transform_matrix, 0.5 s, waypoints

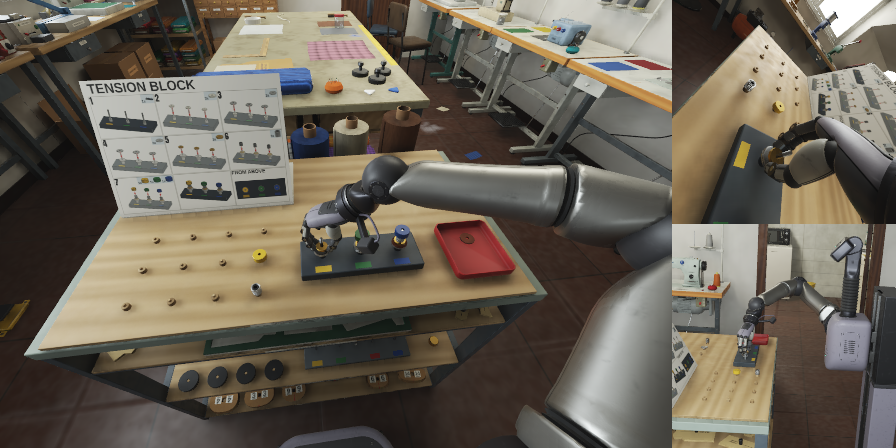R 452 -21 66, 1 2 -100, 41 91 2, 18, tips 12 24 104, 20 54 105, 5 54 105, -9 36 47. Base. Head -7 47. Camera 129 -11 472, 68 -8 -73, -12 -99 0
matrix: -0.913 0.408 0.013 0.452 0.408 0.913 0.019 -0.021 -0.004 0.023 -1.000 0.066; gripper: 0.018; thumb: 0.012 0.024 0.104; index: 0.020 0.054 0.105; middle: 0.005 0.054 0.105; ring: -0.009 0.036 0.047
base: 0.000 0.000 0.000
head: -0.119 0.819

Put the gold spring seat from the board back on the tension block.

matrix: -0.913 0.407 0.009 0.451 0.408 0.913 0.017 -0.022 -0.001 0.019 -1.000 0.064; gripper: 0.032; thumb: 0.012 0.016 0.104; index: 0.020 0.061 0.105; middle: 0.005 0.063 0.105; ring: -0.009 0.035 0.051
